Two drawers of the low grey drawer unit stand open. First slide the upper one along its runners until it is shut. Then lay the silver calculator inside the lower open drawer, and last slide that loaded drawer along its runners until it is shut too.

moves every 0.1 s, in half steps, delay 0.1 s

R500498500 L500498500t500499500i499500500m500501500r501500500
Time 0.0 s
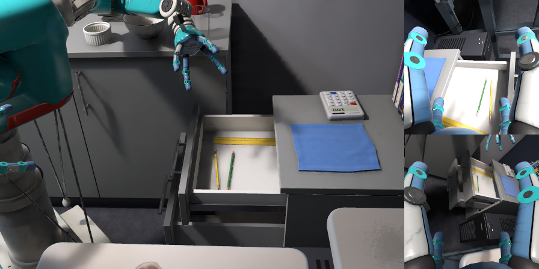C537 R400620401544543579583514446126t500427623i572500623m500572623r428500623e316634359 L485643508531544416420464452126t500573623i573500623m500427623r427500623e413627597

L502502492506508491500t500491500i491500500m500509500r509500500
L506506481516522479500t500488500i488500500m500512500r512500500
L507510473523530468500t500489500i489500500m500511500r511500500
L508510471523534464500t500495501i495500501m500505501r505500501
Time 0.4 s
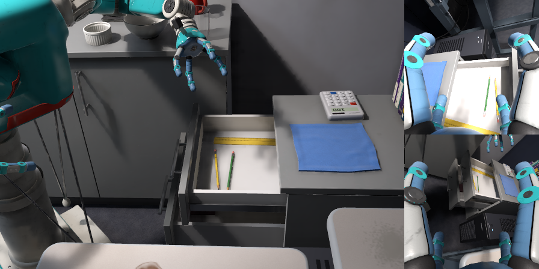C537 R400620401544543579583514446126t500427623i572500623m500572623r428500623e316634359 L486645504526549417410480461109t500561623i561500623m500439623r439500623e419627596

L509510467524538462500t500485502i475500501m500525501r525500501
L509512463524540460500t500502499i498500499m500502499r502500499
L508512459523542456500t500503498
L507510456524546452500t500505498
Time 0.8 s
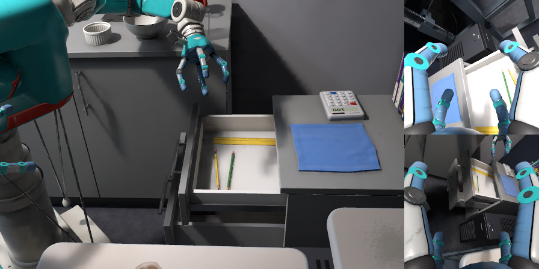C537 R400620401544543579583514446126t500427623i572500623m500572623r428500623e316634359 L488648496517557419402515490098t500558624i553500624m500447624r447500624e432626593

L507510453525548448500i505500499m500495499r495500499
L509512447526552442500t500499500i502500500m500498500r498500500
L507510442527556438500
L506508438525558436500
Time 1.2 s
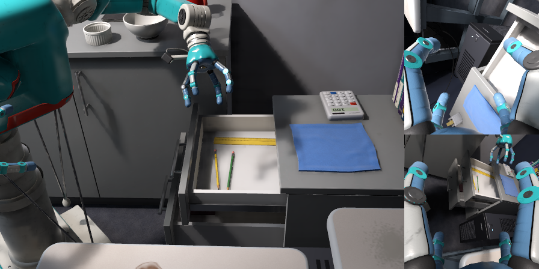C537 R400620401544543579583514446126t500427623i572500623m500572623r428500623e316634359 L490651484512566425421552533103t500558623i558500623m500442623r442500623e448622587

L505508434523560433500
L501508433523560433500
L500508431526560430500
L495506432527560428500
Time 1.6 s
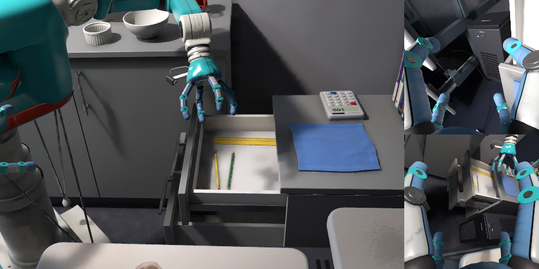C537 R400620401544543579583514446126t500427623i572500623m500572623r428500623e316634359 L490654469515572432479569569103t500558623i558500623m500442623r442500623e466614576

L491504433527558428500
L488506436526554430500e551510431
L483508440530552431500e544534423
L479510443532548431500
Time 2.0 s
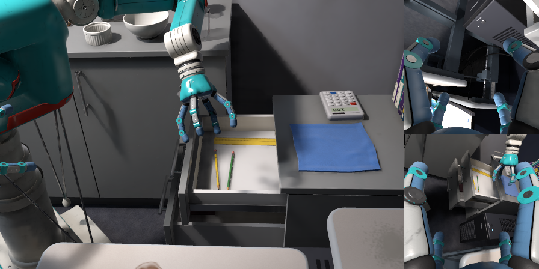C537 R400620401544543579583514446126t500427623i572500623m500572623r428500623e316635359 L488657455527574439545546577102t500558623i558500623m500442623r442500623e477615560

R498496502 L473514450536546432500
L469518461540544434500
L465522471543542437500
L461528480544540442500
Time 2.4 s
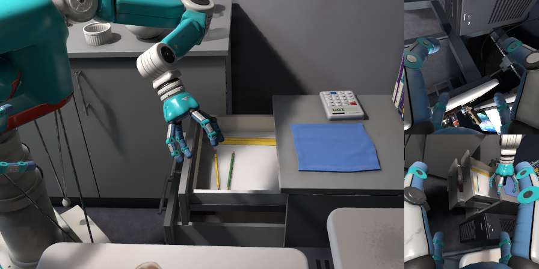C537 R400620401544543579583514446126t500427623i572500623m500572623r428500623e316634359 L482661446545573448580492559102t500558623i558500623m500442623r442500623e483623541

L457536489547538446500
L455542499549538449500
L453546509551538451500
L454550517551538457500
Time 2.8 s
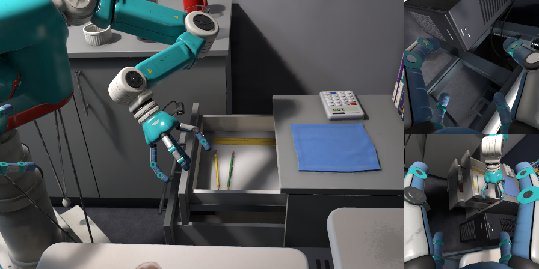C537 R400620401544543579583514446126t500427623i572500623m500572623r428500623e316634359 L473670446560568458580444523102t500558623i558500623m500442623r442500623e483630527

L454556526553538462500
L455558532550536465500
L454560538547536471500
L458560538546536474500
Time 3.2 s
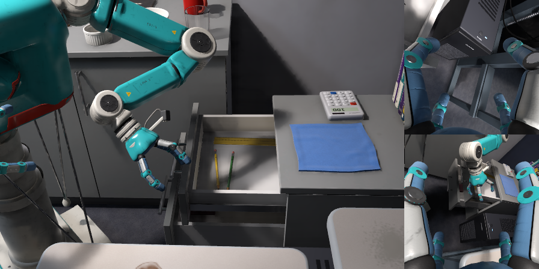C537 R400620401544543579583514446126t500427623i572500623m500572623r428500623e316634359 L463683452567565465561424476102t500558623i558500623m500442623r442500623e481636519

L459558541541534478500
L461556541539534479500
L465554542536532481500
L467552540532530484500
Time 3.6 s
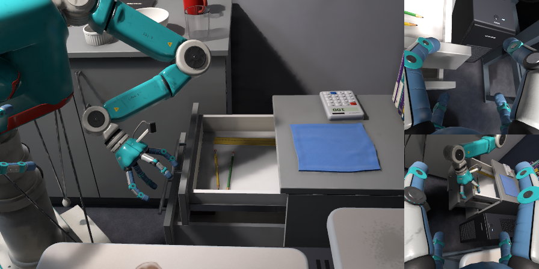C537 R400620401544543579583514446126t500427623i572500623m500572623r428500623e316634359 L455696461569564466537428441102t500558623i558500623m500442623r442500623e478641516

L470550539529528485500
L472546537527528487500
L472544537525526489500
L475542536523524488500
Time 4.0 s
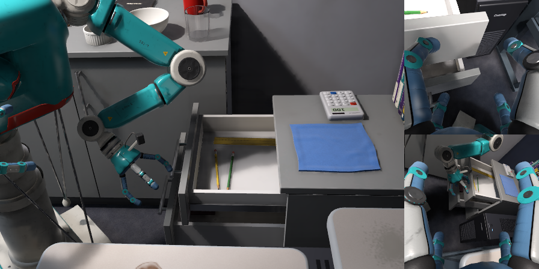C537 R400620401544543579583514446126t500427623i572500623m500572623r428500623e316634359 L449707470569564465515440422102t500558623i558500623m500442623r442500623e474645515

L480530527516518491500
L491512513507508497500
L499500504502502500500
hold
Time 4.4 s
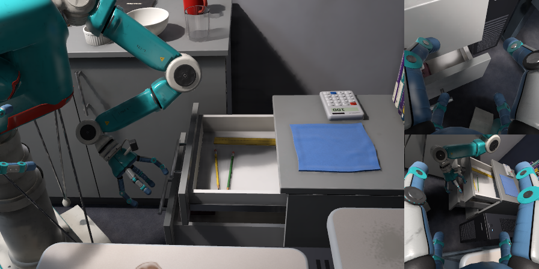C537 R400620401544543579583514446126t500427623i572500623m500572623r428500623e316634359 L446711473568564463506446416102t500558623i558500623m500442623r442500623e473647514

hold
L498498500
L504500499500498500500
L527504499500494500500
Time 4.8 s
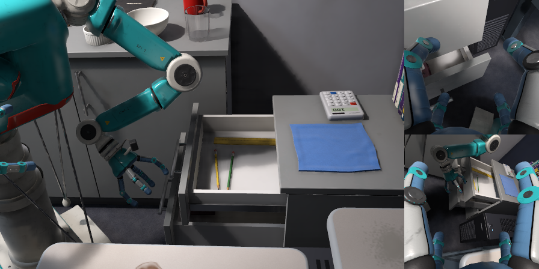C537 R400620401544543579583514446126t500427623i572500623m500572623r428500623e316634359 L447711473568564464506446416102t500558623i558500623m500442623r442500623e473647514

L549510500498492498500
L559512500498490498500
L562510498498490498500
L576506495498488498500
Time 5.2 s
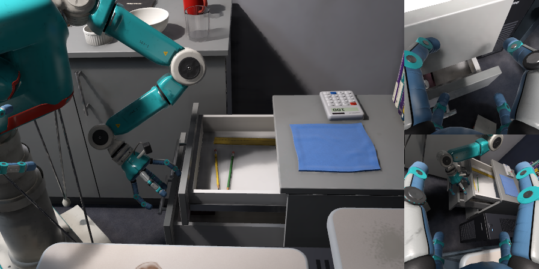C537 R400620401544543579583514446126t500427623i572500623m500572623r428500623e316634359 L458714473571562468512445417102t500558623i554500623m500442623r442500623e476643517

L596502490498488498500i504500500
L604502488498488498500i506500500
L604500488499486496500i507500500e522460504
L604498488499486496500i508500500e518464500
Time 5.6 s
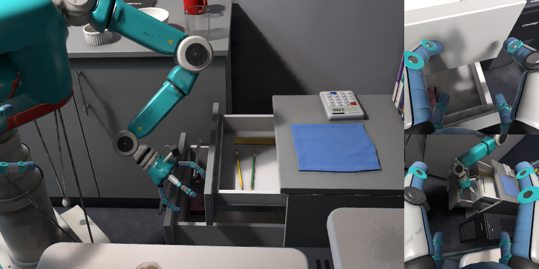C537 R400620401544543579583514446126t500427623i572500623m500572623r428500623e316634359 L479715470576560475518444419102t500558623i554500623m500442623r442500623e481635519

L604496490498486498500e516468501
L604496490496486497500i509500499
L604496490497486495500i509500499
L598496491499488496500i510500498
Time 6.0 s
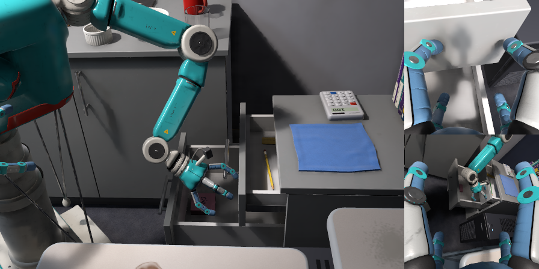C537 R400620401544543579583514446126t500427623i572500623m500572623r428500623e316634359 L501715468580558483525442423102t500558623i555500624m500442623r442500623e484630519

L587496493501490496500i510500498
L571496494500492498500i510500498
L554496494
L537496497500498500500i506500499
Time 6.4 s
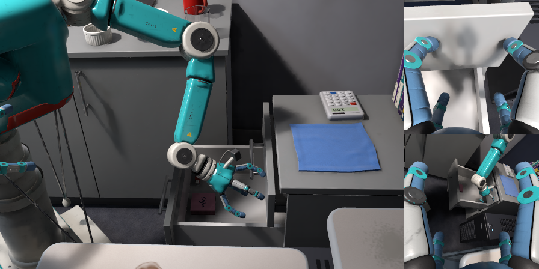C537 R400620401544543579583514446126t500427623i572500623m500572623r428500623e316634359 L516715466582557488529442424102t500558623i560500623m500442623r442500623e484628517

L524496501
L510498500i502500500
Li496500501
Li494500501
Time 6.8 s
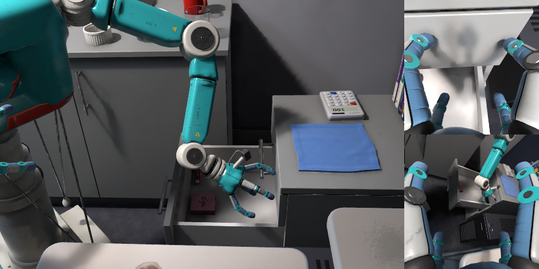C537 R400620401544543579583514446126t500427623i572500623m500572623r428500623e316634359 L520715466582556488529442424102t500558623i564500622m500442623r442500623e485628517

Li494500501
hold
hold
L498496502
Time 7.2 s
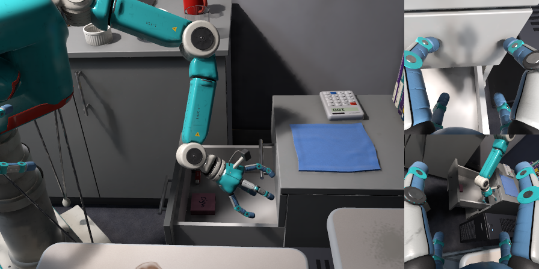C537 R400620401544543579583514446126t500427623i572500623m500572623r428500623e316634359 L520715466582556488529442424103t500558623i558500623m500442623r442500623e485628517

L498494502
hold
hold
L495492503t500501500i501500500m500499500r499500500
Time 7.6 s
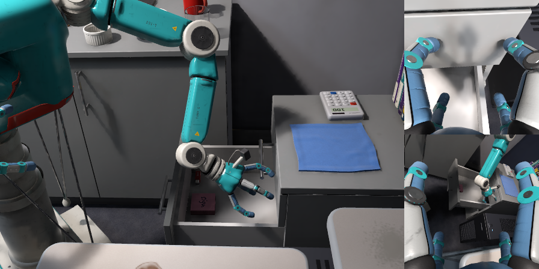C537 R400620401544543579583514446126t500427623i572500623m500572623r428500623e316634359 L520715466582556488529442424103t500558623i558500623m500442623r442500623e485627517

L477466512500498498500t500510500i510500500m500490500r490500500
L463436521500494498500t500515500i514500500m500485500r485500500
L482414527503488496500t500512500i512500500m500488500r488500500
L509402526503484495500
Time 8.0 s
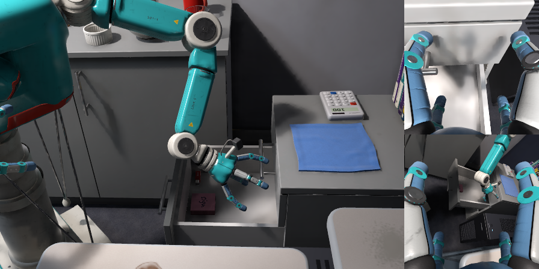C537 R400620401543543579583514447126t500427623i572500623m500572623r428500623e316634359 L515703470583555492532442425126t500572623i571500623m500428623r428500623e487621522

L526398525505480495500
L529402526505478495500e511438515
L537406530505478495500
L542414537505478497500
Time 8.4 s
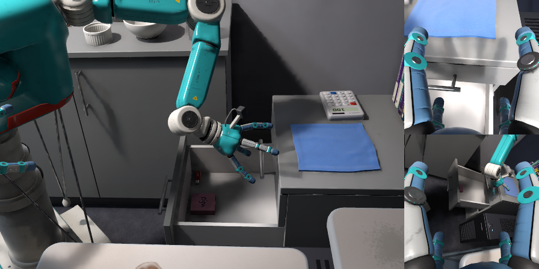C537 R400620401544543579583514447126t500427623i572500623m500572623r428500623e316634359 L522682476585552507541443429126t500573623i573500623m500427623r427500623e490607526

L552426547505478497500
L558442554506478499500
L565458562506480501500
L568472567504482501500
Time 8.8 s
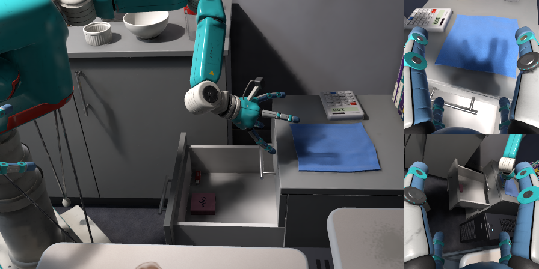C537 R400620401544543579583514446126t500427623i572500623m500572623r428500623e316634359 L535669488583551523552446434126t500573623i573500623m500427623r427500623e489598534

L569482571502482500500
L569488571504482501500
L568490569504484503500
L570490569504484503500
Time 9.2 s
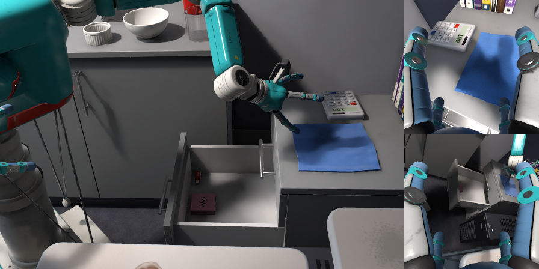C537 R400620401544543579583514446126t500427623i572500623m500572623r428500623e316634359 L550667503578551535561448440126t500573623i573500623m500427623r427500623e488595539

L570490569504484503500
L568490569502484502500
L570488569502484500500
L570488569504484501500e505510483
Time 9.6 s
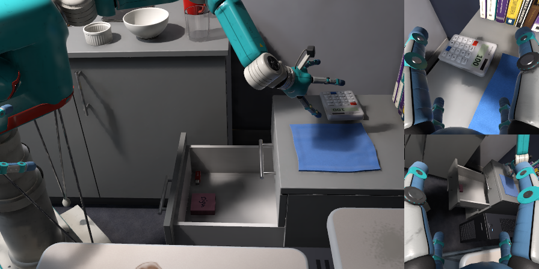C537 R400620401544543579583514446126t500427623i572500623m500572623r428500623e316634359 L566665519573551546569450447126t500573623i573500623m500427623r427500623e488596539

L568492567504484503500e507518475
L569496565502486502500e506526471
L564512560502492500500
L555520550502496500500
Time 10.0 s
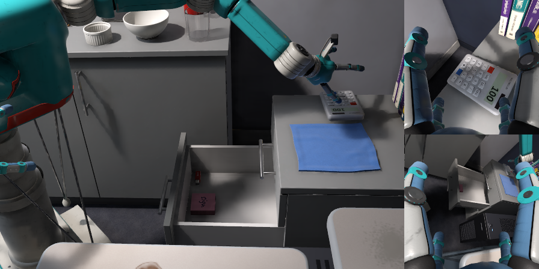C537 R400620401544543579583514446126t500427623i572500623m500572623r428500623e316634359 L581666533567551554574453453126t500573623i573500623m500427623r427500623e489602532

L531514529
hold
L500496502
hold
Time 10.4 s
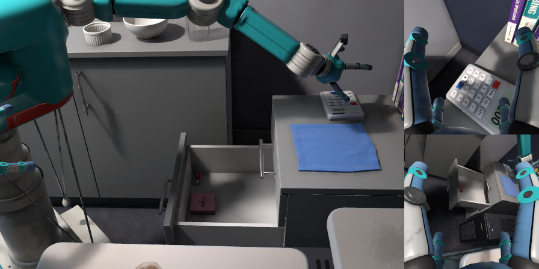C537 R400620401544543579583514446126t500427623i572500623m500572623r428500623e316634359 L585668536566551555575453453126t500573623i573500623m500427623r427500623e489606529

Lm500493496r493500496
Lm500483490r483500490
Lm500483490r483500490
Lm500488492r488500492
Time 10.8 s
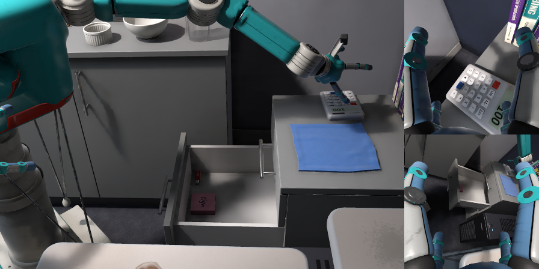C537 R400620401544543579583514446126t500427623i572500623m500572623r428500623e316634359 L585668536566551555575453453126t500573623i573500623m500414616r414500616e489607529

Lm500494496r494500496
hold
hold
hold
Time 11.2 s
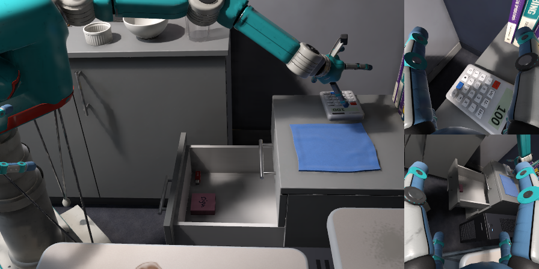C537 R400620401544543579583514446126t500427623i572500623m500572623r428500623e316634359 L585668536566551555575453453126t500573623i573500623m500408612r408500612e489607529

hold
hold
L500500502
L502504502
L502506502
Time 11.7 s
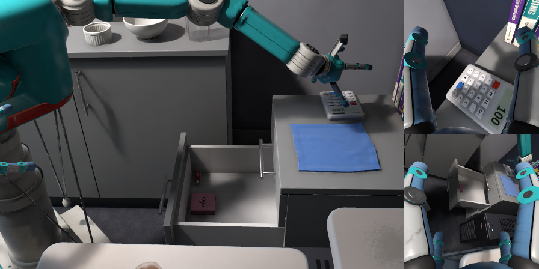C537 R400620401544543579583514446126t500427623i572500623m500572623r428500623e316634359 L585668536566551555575453453126t500573623i573500623m500408612r408500612e489607529

L502506502
L501506504
L501508504
L502508502
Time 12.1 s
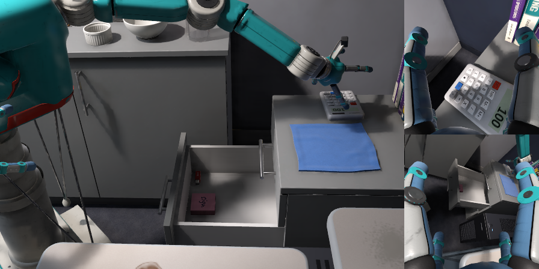C537 R400620401544543579583514446126t500427623i572500623m500572623r428500623e316634359 L586670537566551555575453453126t500573623i573500623m500408612r408500612e489609527

L502506502
L502504502
L500506500
L498506500
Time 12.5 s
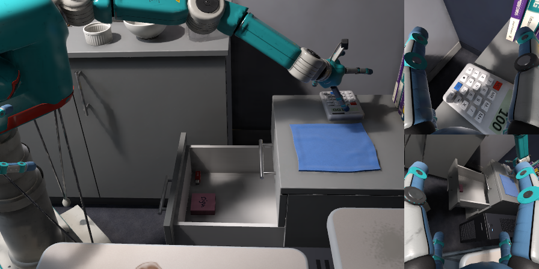C537 R400620401544543579583514446126t500427623i572500623m500572623r428500623e316634359 L587672537566551555575453453126t500573623i573500623m500408612r408500612e489612526

L498496502
L500496502r499500498
hold
Lr499500499
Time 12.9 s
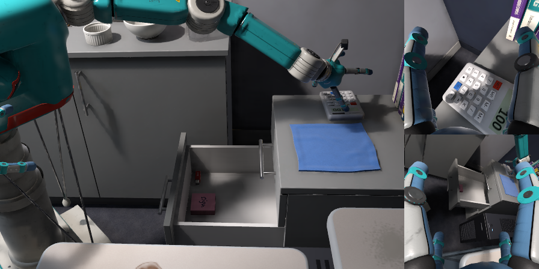C537 R400620401544543579583514446126t500427623i572500623m500572623r428500623e316634359 L587672537566552554575453453126t500573623i573500623m500408612r409500612e489611526

hold
hold
L481498502500496500500r500500501
L464498505500492500500
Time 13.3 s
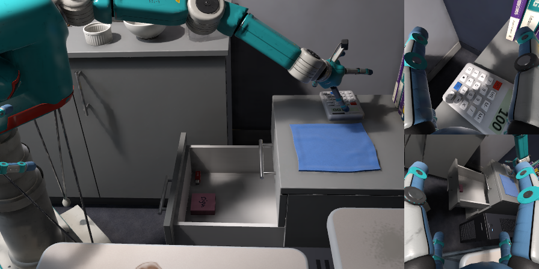C537 R400620401543543579583514446126t500427623i572500623m500572623r428500623e316634359 L585672537566551555575453454126t500573623i573500623m500408612r409500612e489610528

L454498507500492500500
L452498507500490500500
L450498506500490500500r494500495
L450498506500490500500r494500494
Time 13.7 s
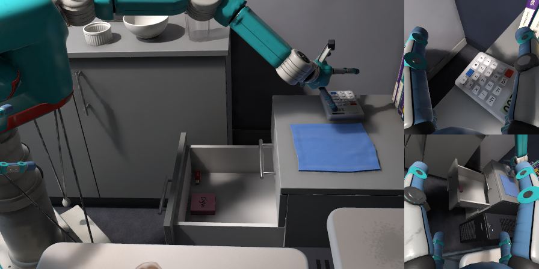C537 R400620401543543579583514447126t500427623i572500623m500572623r428500623e316634359 L575672539562551559578452460126t500573623i573500623m500408612r408500612e488604535

L449498508502488500500
L450498506502488500500r495500495
L450498506500490500500
L450496506500490502500r498500498
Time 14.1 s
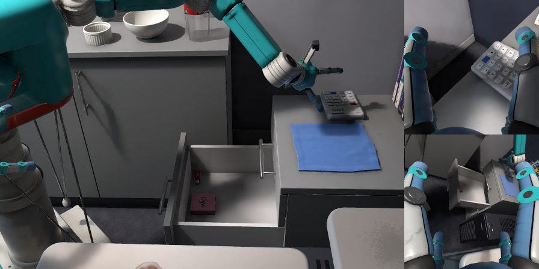C537 R400620401543543579583514447126t500427623i572500623m500572623r428500623e316634359 L564672540557551564581453466126t500573623i573500623m500408612r404500609e487600540

L450498506500488502500r500500499
L454498505500488500500r501500500
L471498504
hold
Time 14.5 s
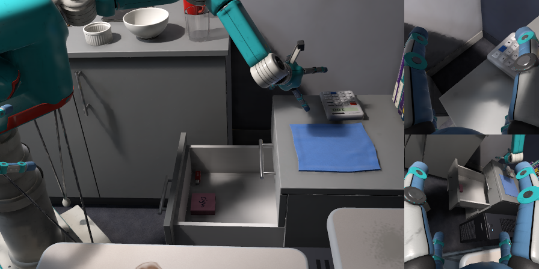C537 R400620401543543579583514447126t500427623i572500623m500572623r428500623e316634359 L554672541552551568583453471126t500573623i573500623m500408612r408500612e487598543

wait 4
L500498500
hold
L500498500
hold
hold
